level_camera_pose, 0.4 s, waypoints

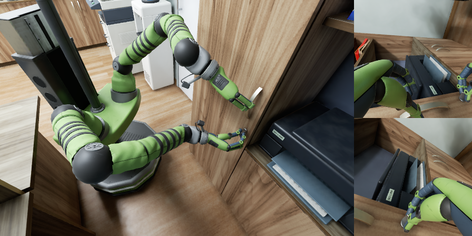R 270 574 450, 89 1 46, 45 22 -87, 4, tips 16 32 147, 23 53 143, 6 49 141. L 220 375 446, 71 63 31, -40 0 92, 46, tips 15 -10 146, 23 -71 144, 6 -71 144. Camera 1371, -1 73 69, 100 1 0
R568643362589501546545522413004t500500500i500500500m500500500 L555594361571563531460500592046t500500500i500500500m500500500

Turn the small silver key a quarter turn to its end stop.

R569644361589501546541451423000t500519498i498490496 L555594361571563531459500591046t501500500m500500499
